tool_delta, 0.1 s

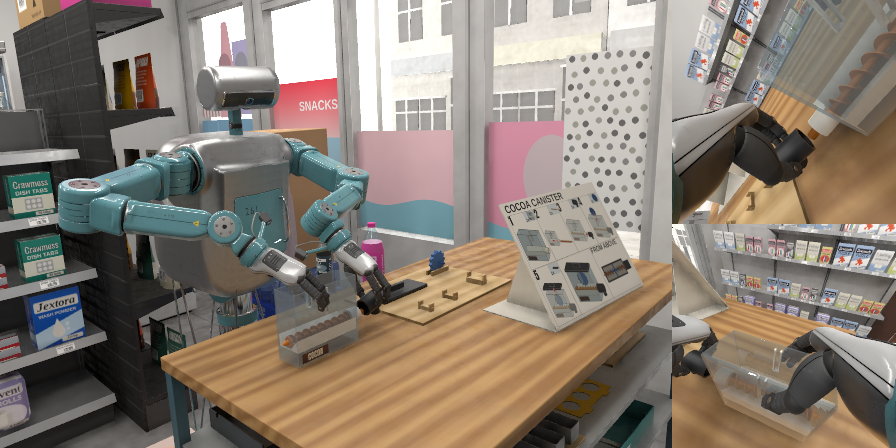R -71 373 1045, 40 83 39, 69 0 -72, 58, tips 15 11 124, 21 84 125, 4 84 125. L 59 427 1172, 27 96 12, -67 9 73, 34, tips 15 -23 124, 21 -71 125, 4 -71 125. Base. Camera 493, -1 21 98, 100 5 0

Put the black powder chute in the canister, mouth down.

R500500500500500500485t503533493i499479497m500487498 L502500500500500500485t503470490i499519495m500511497 B500500500
